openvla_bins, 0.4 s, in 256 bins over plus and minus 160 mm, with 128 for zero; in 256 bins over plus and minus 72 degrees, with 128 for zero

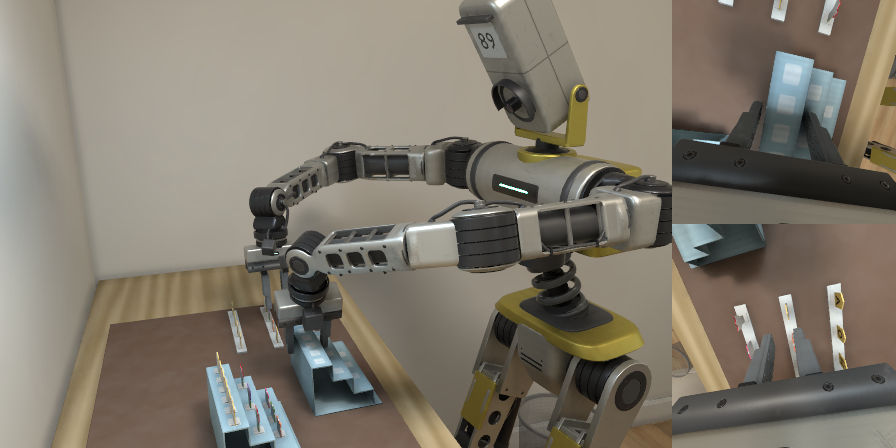R -123 161 1244, 7 98 17, -96 11 -26, 24. L -53 215 1086, -5 80 60, 96 -12 24, 52. Base. Camera 605, -2 -96 -29

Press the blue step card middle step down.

123 133 139 135 128 131 47 135 102 98 128 128 128 121 128 128 128
